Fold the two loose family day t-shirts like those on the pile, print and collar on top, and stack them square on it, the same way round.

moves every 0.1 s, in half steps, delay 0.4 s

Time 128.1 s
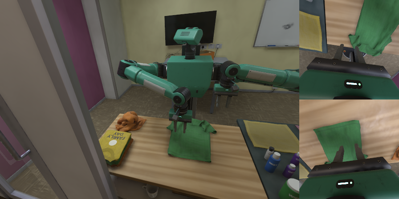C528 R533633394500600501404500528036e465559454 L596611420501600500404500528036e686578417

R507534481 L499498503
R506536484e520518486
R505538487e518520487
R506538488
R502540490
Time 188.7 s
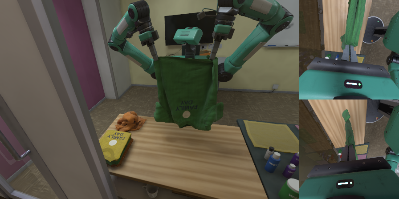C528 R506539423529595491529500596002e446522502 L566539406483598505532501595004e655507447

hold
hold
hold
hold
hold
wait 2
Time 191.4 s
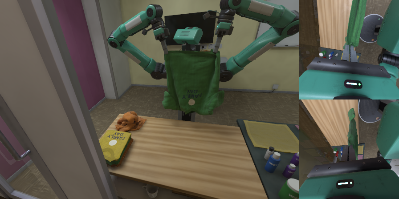C528 R524539461526594479529513595002e439521523 L584539442480598493532513594004e684515458

R513514536496500502500 L514514535498500501500
R506524517 L506524517
R502536508 L501534506
R501550502 L501550502
R500564500e485520501 L501564502
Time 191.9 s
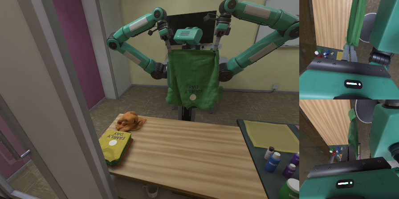C528 R531542479525594476528517594002e437524525 L591542461478597489531518593004e691519460

R501574502e484522503 L501574502498500501500
R500576504e484522499 L501578502
R500574504e485520496 L502574504
R499568503e488518494 L500566500
R497558495e489518490 L497558495
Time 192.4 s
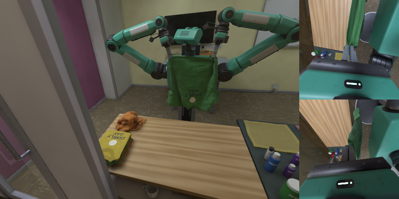C528 R531556480525594475528517594002e434528525 L592556462479597489531517593004e694523457

R493552486502500499500e491518485 L493552486502500499500
R488548470e489520481 L488548470
R484546457e489522476 L484546457502500499500
R479544446500500500500e489528472 L481542445
R478540440502500499500e491528471 L477540438500500500500e480506472
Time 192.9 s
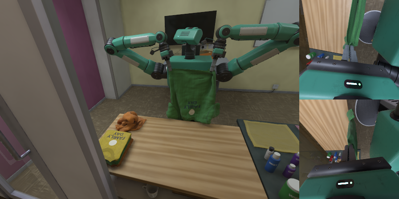C528 R531575479525594475528517594002e430533523 L591575461478597489532518593004e695527453

R476540436e493526470 L477540433500500500500e476502474
R476540434500500500500e494526468 L477540433500500500500e474506468
R476540436e494526469 L476540436500498500500
R477540438500500500500e497524470 L477540438500498500500
R478542444 L480540443
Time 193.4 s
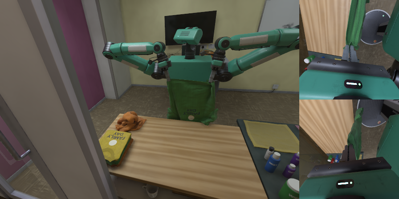C528 R526587465526594478528514595002e428540515 L586587447479597491532515593004e690529445

R480542448 L480542448
R481542449 L480542448
R480542448 L480542448
R480542448e501520475 L480544448
R480542448e503518474 L478544449
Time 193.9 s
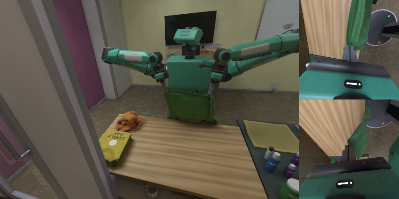C528 R519599447526594479528513595002e426547507 L580599429479598492532514594004e683532435

R478542449e501520475 L480542448
R478542449 L480540448e472530464
R479542450 L480542448
R481542449 L480542448
R478540449 L479540450
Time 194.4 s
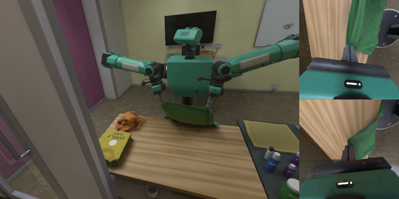C528 R513613431526594479528514595002e426553500 L573613413479598492532514594004e675537426

R479538450 L479540450
R480538452 L479538450
R481538449e509518472 L481536451
R481536451e512516470 L481534451
R482532453e512518470 L481534451
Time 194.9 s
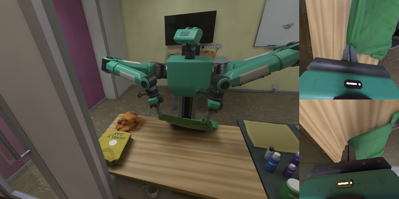C528 R507624418526594479528513595002e427560493 L568624400479598492532514594004e667545418

R480532454 L482532453
R482530453 L483530455
R483530455 L483530455
R483528455 L483528455
R483528455 L483528455
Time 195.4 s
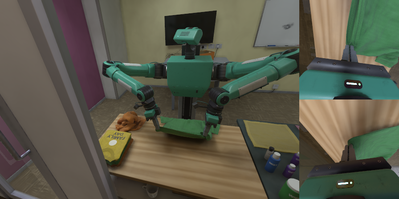C528 R502634404526594479528514595002e430565485 L562634386479598492532514594004e659552412

R484528457 L484528457
R484526457 L484528457
R484524457 L484526457
R484526457e521518470 L484524457
R482524458 L484524457
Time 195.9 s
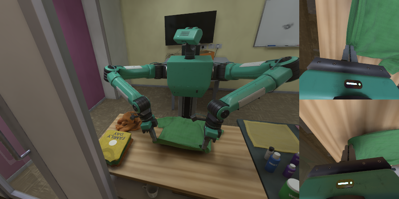C528 R497643391526594479528513595002e434571478 L557643373479598492532514594004e651559407

R485522459 L485524459
R485522459 L487524459
R486522460 L486520460
R486520460 L486520460
R486520460 L486520460
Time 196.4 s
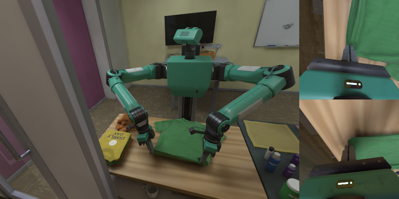C528 R492650378526594479528513595002e439577471 L552651360479598492532514594004e643567404

R487518464 L488518461
R492510479 L492510479
hold
L502496504
hold
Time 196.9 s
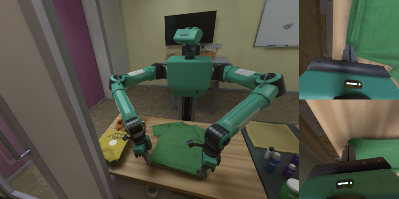C528 R488657367526594479528513595002e445583464 L548657349479598492532514594004e634575402

hold
hold
R500500500 L500498500
R498498501 L497498499
hold
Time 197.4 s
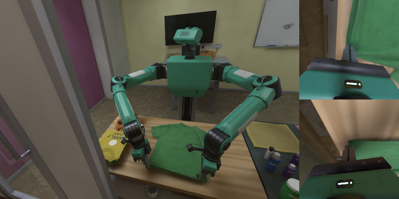C528 R487658365526594479528514595002e445584463 L547658347479597492532515594004e633576402

L501498502
R501498502
hold
hold
R501504497 L502502499
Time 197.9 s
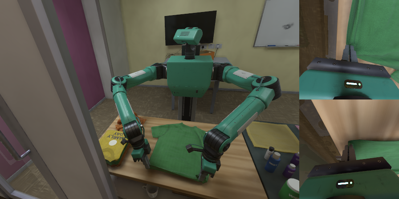C528 R487658365526594479528514595002e445584463 L547658347479597492532515594004e632576402

R500508496498502501510 L502506499500500500510
R500504496498502501509 L502504499500500500509
R498498496500500500515 L504498498499498498515
R499494498 L504496498
R496490502500500500503 L504492498500500500514e492496502
R491472504 L507472501499500498500e496486502
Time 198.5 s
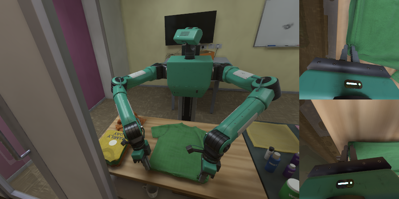C528 R487659364525594478529514595011e446585462 L547659346479597492532514594013e632577402

R485452509498500501505 L511450504498500496500e504476505
R482438513 L515436508498500496500e509470505
R482434513500498500500 L518432509498504496503e510464506
R488444512501490502500 L518442509496530495500e511476504
R494458512498480505500 L517458512493558494500
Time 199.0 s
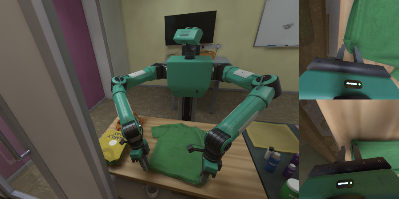C528 R484654364525594478529514595031e444582464 L549654346481598491531514594028e633572402

R498468514497476508500 L517466516492570493500
R500470518498476510500 L517468518492572493500
R500472522500476509500 L517470523490572494500
R500474524500476509503 L516472525490572494503
R503476525499476507500 L517474527492572493500
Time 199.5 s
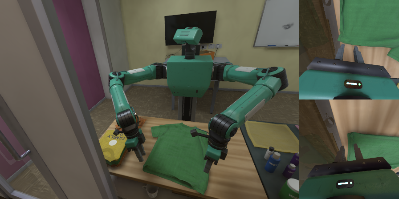C528 R481640367524595480514517598031e442576467 L553639349483598493568517571031e639566404

R504478527497476508500 L518474529492572493500
R505480529498476510500e497484508 L519476531490572494500
R506478531500476509500e499482507 L520478533490572494500
R506480531499476507500 L518478534490572494500
R506482531499476507500 L518478534492572493500e516490506
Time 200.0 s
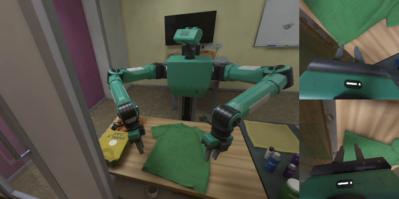C528 R481634373521596484492518598034e440572470 L557633355486599496597515517034e645564405

R507482530499476507500 L516478534492572493500
R507482530500476509503 L519480535492572493503
R507482530498476510500 L519480535492572493500
R509482529497476508500 L518478534493572494500
R509482529501476506500 L515478533494572496500
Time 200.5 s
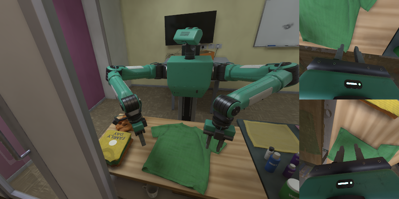C528 R483629381517598487469518593034e438568474 L562627364489599496586507450034e652561407

R509482529503476505500 L515478533496572497500e518498505
R509484529502478504500 L518480534496570497500e516494506
R510484531502478504500 L519478535496570497500e518500505
R510484531503478505500 L517480536498570496500e517506503
R512484530503478505500 L517480536498570496500e515504504
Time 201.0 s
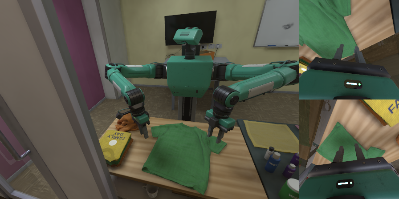C528 R485624389512599490445515582037e436565477 L567621373492600497528499404037e659561409

R512484530503478505500 L517480536498572496500e515504504
R513484532500478504500 L518480538498572496500e515504504
R512484534500478504500 L516480539498570496500e513500505
R512486534503476505500 L516480539496570497500
R513486532503476505500 L516480539496570497500
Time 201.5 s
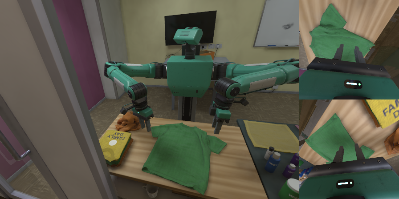C528 R487621396509599494430511571037e435562480 L571616382493600500468497405037e664560411

R514486533502478504500 L517482541498570496500
R514486533502478504500 L518482542498572496500
R514486535503478505500 L518482542498572496500e512498506
R514488535503478505500e504486503 L517484541499570498500
R516488534502478504500 L516484543498570496500
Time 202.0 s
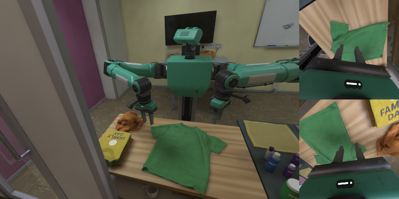C528 R491617405506600497416507554037e433560483 L576611392496600501416497446037e669561412

R516488534502478504500 L517484545498570496500
R514492533503480505500 L515484541498566496500
R508494523502488504500 L509490524499540498500
L504496509500514500500
R501498502500498500500
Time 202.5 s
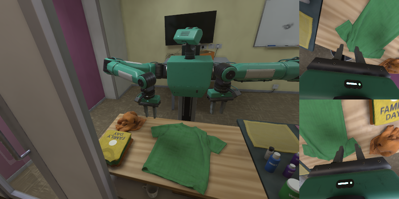C528 R495614415501600499406501533037e433557485 L581607404500600501401500517037e673561414

hold
hold
hold
hold
hold
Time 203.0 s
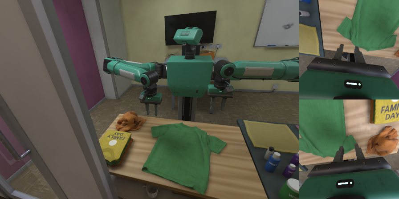C528 R496614417500600500404500529037e433557485 L582606406500600500404500529037e674561414

L500498504
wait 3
R529500464496502502500 L510508498
R558502426492504502500 L519520493500502500500
R572504413491502504500e569492421 L524528489500504500500e518512505
R566506416491502504500e570494427 L523528492
R562508420490502502500e570500432 L518526496498502501500
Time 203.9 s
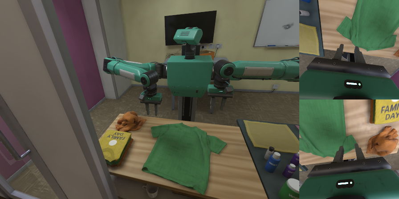C528 R496614416500600500404500529037e435557482 L582606407500600500404500529037e675562414

R559512423490504502500 L516526497498504501500
R558514426490504502500 L517528494
R556514427488502503500 L517530494500502500500
R552516431488502503500 L515528495500502500500
R549518435490502502500 L514528496500502500500
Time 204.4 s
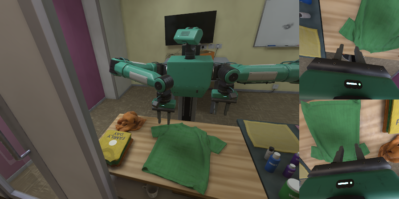C528 R514616393497600492405500532037e454556463 L587614404500600500405500531037e680566416

R545520437490502502500 L514528496500504500500
R542522440490504502500 L514528496
R541522445488504503500 L512528497499502498500
R538522449488502503503 L510530498499502498503
R534524451491502504500 L508530498498504501500
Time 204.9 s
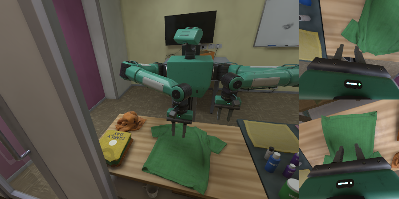C528 R529621373494599484406500534037e472560450 L592622402500600500406500533037e684571417

R531526454490502502500 L508530498
R530526460490502502500 L508532498500502500500
R525526464490504502500 L506532499500502500500
R520526468490504502500 L506530499500504500500e503508501
R518528472490502502500 L504530500
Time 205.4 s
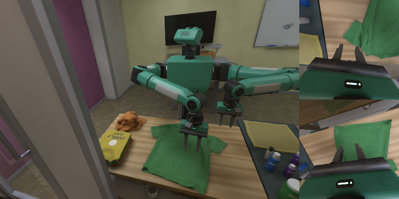C528 R539627358490597476407499537040e488566443 L595631401500600500407500536040e687575418

R514526473490502502500 L502530499
R512528479491502504500 L503532501499502498500
R510530480 L503534501
R508532483 L503534501498502501500
R507536486 L501532502
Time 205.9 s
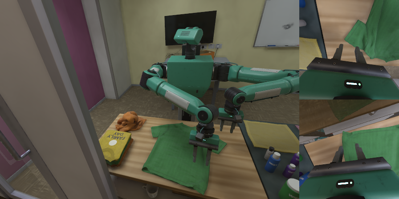C528 R546636348487594468408500539040e498572439 L597640400500600500408500539040e688579418

R505540487 L501534502
R506546488 L501536502
R504546489 L500536500
R504548494 L498536501
R499546498 L499534503
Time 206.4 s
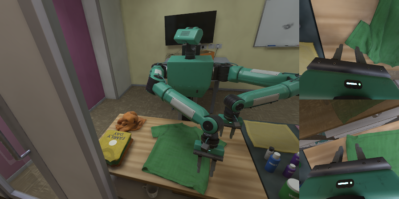C528 R548645342485593466408500540040e506580438 L598650399500600499408500540040e688583418

R500526500 L499518503
R499506503
L499498503
hold
hold
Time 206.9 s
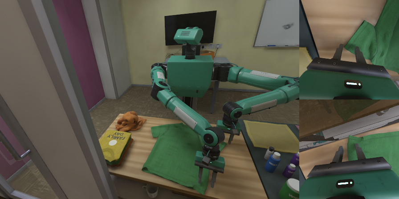C528 R549659339485593466408500540040e511589437 L598660399500600500408500540040e688587418

hold
R497498504
R495496504 L498498501
hold
hold
R499498503
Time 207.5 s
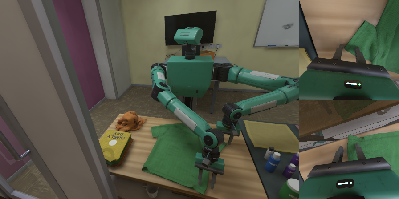C528 R549659339485593466408500540040e511588437 L598660399500600499408500540040e688587418

hold
R498500505 L500498504
R497506512 L501500506
R497508512 L501502506
R496506506 L500502504
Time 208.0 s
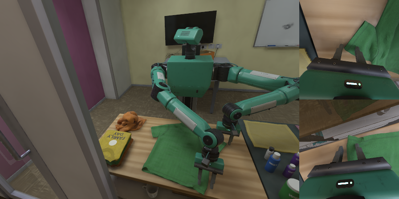C528 R549659339485593466408500540040e511588437 L598660399500600499408500540040e687587418

R496504502 L499502503
R498502501 L499504503
R499502503 L499504503
R499502503 L499502503
R498502501 L498502501
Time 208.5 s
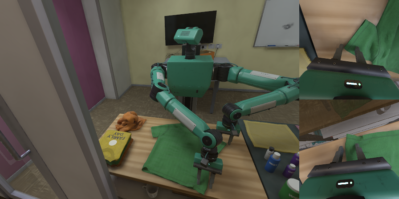C528 R548661340485593466408500540040e509589437 L598661400500600499408500540040e688588418

R498502501 L498502501
R499504503 L499502503
L499504503
R497504504499500498494 L496504502500500500494
R495504504 L495500503
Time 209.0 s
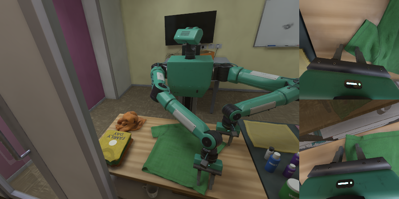C528 R548661340485593466408500540040e510590437 L598663400500600499408500540040e688588418

R492504506499500498490 L493498503500500500488
R492504506 L494498505
R491504504500500500493 L492502506500500500493
R489504505 L491502504
R490504507500500500493 L493504503500500500493
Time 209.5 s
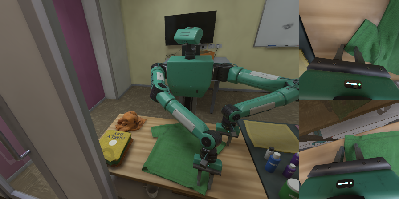C528 R548661340485593465408500540027e508589437 L597663400500600499408500540027e687589417

R490504507 L493504503
R492504506500502500494 L494502505500500500494
R491504504502502499494 L492502506500500500494
R491504504 L494504505
R489504505500500500500 L494504505
